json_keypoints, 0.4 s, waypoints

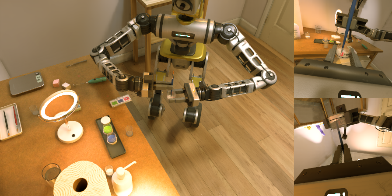R 452 -11 938, -17 99 -2, -99 -17 0, 7. L 448 -4 866, 34 -94 0, -94 -34 0, 40. Base. Camera 1212 58 1706, -65 -15 -75, -22 98 0
{"right": {"points": [472.2, -129.1, 940.6, 465.3, -8.6, 938.0, 438.4, -13.2, 938.1]}, "left": {"points": [407.2, 108.9, 865.5, 419.5, -14.1, 865.5, 475.7, 6.0, 865.7]}, "base": [0.0, 0.0, 0.000]}

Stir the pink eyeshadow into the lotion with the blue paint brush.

{"right": {"points": [467.0, -115.9, 943.6, 456.7, 4.0, 940.0, 437.0, 0.6, 940.0]}, "left": {"points": [406.2, 108.6, 865.7, 424.2, -12.6, 865.9, 470.8, 4.5, 866.1]}, "base": [0.3, 0.0, 0.000]}
